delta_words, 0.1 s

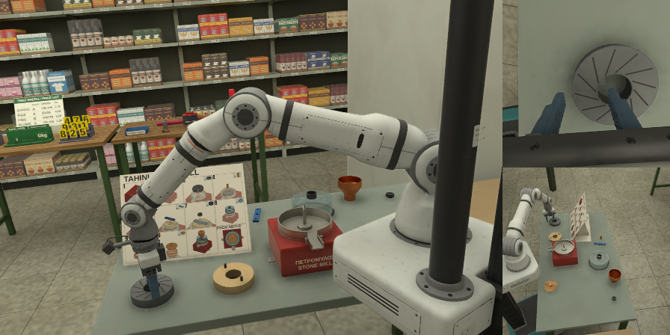R -309 599 846, 0 100 0, -41 0 91, 53. Base. Camera 648, -3 32 95, 100 8 0

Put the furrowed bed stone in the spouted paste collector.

R down 16 tipaway 0 B500500500
